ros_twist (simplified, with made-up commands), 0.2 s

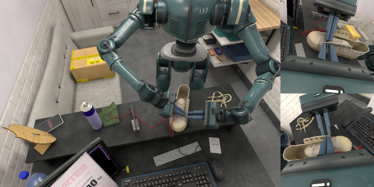R 503 15 67, -4 76 -65, 99 -7 -14, 1. L 503 51 56, -12 -90 -43, -99 6 15, 10. Base. Camera 951 -30 785, -59 -19 -79, -20 98 -9

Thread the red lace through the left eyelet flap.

right_twist: {linear: {x: 0.001, y: 0.005, z: -0.001}, angular: {x: 0.00, y: 0.00, z: 0.00}}
right_gripper: {position: 0.001}
left_twist: {linear: {x: 0.000, y: 0.000, z: 0.000}, angular: {x: 0.00, y: 0.00, z: 0.00}}
left_gripper: {position: 0.010}
cmd_vel: {linear: {x: 0.000, y: 0.000}, angular: {z: 0.00}}
